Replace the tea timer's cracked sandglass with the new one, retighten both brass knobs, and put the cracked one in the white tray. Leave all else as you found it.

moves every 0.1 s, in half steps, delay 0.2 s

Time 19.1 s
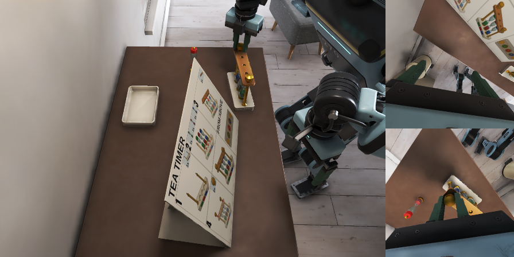C554 R538669460500600500590500456025e529632535 L561656340500600500466500594110e633618316

R500502500500496500500
hold
R500502500500500500511
hold
R500502500500508500500
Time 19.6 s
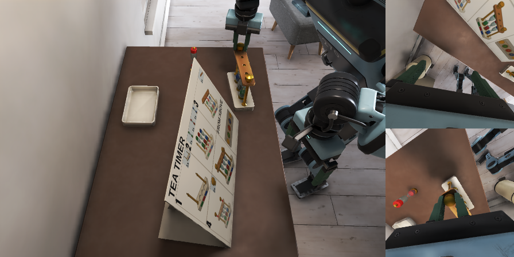C554 R538669460500600500597500475025e529633534 L561656340500600500466500594110e633618316

R500500500500546500500
R500500500500588500500e502488500
R500500500500608500500
R500498500500610500500e504482503
R500498500500610500500
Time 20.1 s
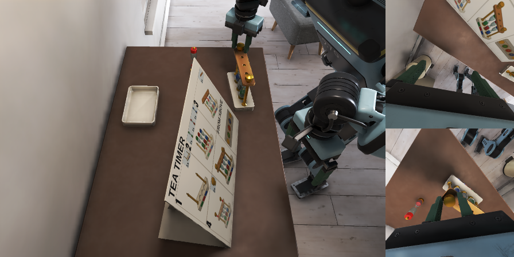C554 R538669460500600500577500436036e529632534 L561656340500600500466500594110e633618316

R500500500500610500500
R500502500500610500500e505482505
R500500500500610500500
R500498500500610500500
R500498500500610500500
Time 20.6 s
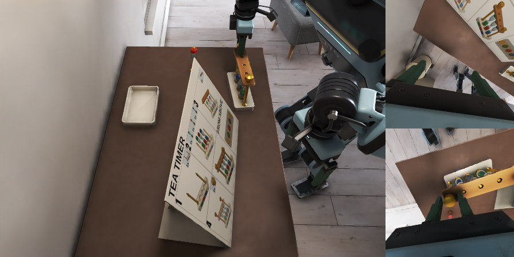C554 R538669460500600500486500401036e530628535 L561656339500600500466500594110e633618316

R500500500500610500500e505480505
R500500500500610500500
R500500500500610502500
R500500500500610502500
R500500500500610500500e506480503
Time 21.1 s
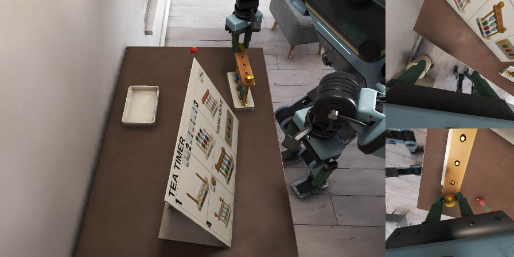C554 R539669460500600500409500460036e531624536 L561656340500600500466500594110e633618316

R500500500500610500500
R500500500500610500500
R500502500500610500500e506482501
R500500500500610500500
R500498500500610500500
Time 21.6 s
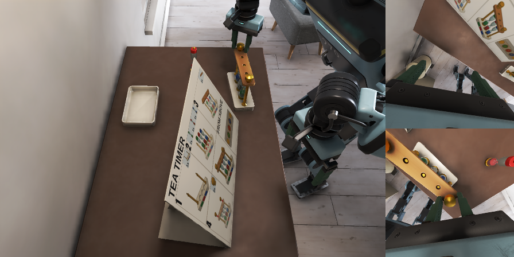C554 R539669460500600500418500557036e532620537 L561656340500600500466500594110e633618316

R500500500500610500500e508478503
R500500500502610500500
R500500500502610500500
R500500500500610502500
R500500500500610502500e508478499
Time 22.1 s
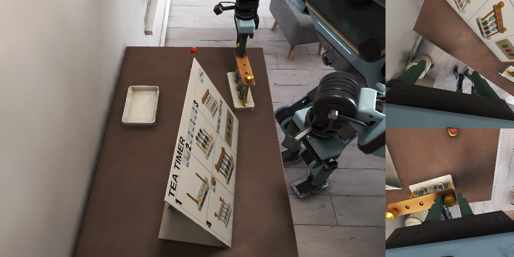C554 R539669460500600500495500600036e534614537 L561656340500600500466500594110e633618316

R500500500500602500500
R500498500500564500500
R500500500500524500480
hold
R500500500500492500500
